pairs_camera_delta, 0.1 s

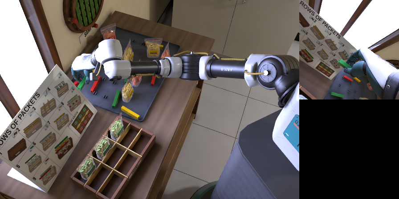R -252 -75 1223, -9 54 84, -95 -29 8, 8, tips 16 35 126, 22 59 124, 4 57 122, -10 40 66, -21 39 59. Base. Camera 2044, 0 -58 -82

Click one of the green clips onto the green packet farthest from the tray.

position x=-1 y=+56 z=-21 rotation rx=-1.1 ry=+2.9 rz=+0.0 grip=-8 thumb thumb_x=+2 thumb_y=+28 thumb_z=-11 index index_x=-1 index_y=-11 index_z=-4 middle middle_x=+0 middle_y=-12 middle_z=-7 little little_x=+0 little_y=+0 little_z=+0 | base forward=+0 left=+0 turn_left=+0.0
